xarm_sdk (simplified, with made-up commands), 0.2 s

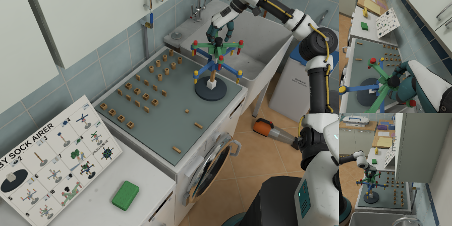R 382 -616 1163, -2 0 -100, 93 37 -2, 41, tips 15 19 124, 24 75 125, 6 75 125, -10 39 62, -22 40 56. Base. Camera 463 367 1901, 8 -61 -79, -99 -13 0
arm.set_servo_cartesian([381.7, -616.4, 1162.5, -179.1, -0.4, 111.7])
arm.set_gripper_position(367)
arm.move_thumb(15.3, 18.6, 124.2)
arm.move_index(23.6, 75.2, 125.2)
arm.move_middle(5.9, 75.0, 125.3)
arm.move_ring(-9.5, 39.3, 61.9)
arm.move_little(-21.7, 39.7, 56.0)
base.move(0.0, 0.0, 0.0)

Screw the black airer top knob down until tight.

arm.set_servo_cartesian([383.7, -615.6, 1163.4, -179.6, -0.3, 125.2])
arm.move_thumb(15.4, 18.6, 124.7)
arm.move_index(24.1, 74.7, 125.1)
arm.move_middle(5.9, 74.6, 125.2)
arm.move_ring(-9.6, 39.7, 63.2)
arm.move_little(-21.6, 39.7, 57.1)
base.move(0.1, 0.0, 0.0)
